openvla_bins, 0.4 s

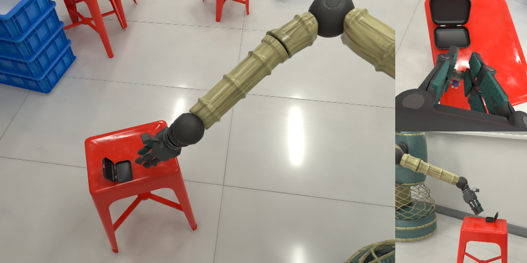R -164 84 1062, -61 39 69, 15 -79 59, 21. Camera 1419, -3 -60 -80

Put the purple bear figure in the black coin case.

88 126 115 125 97 86 39
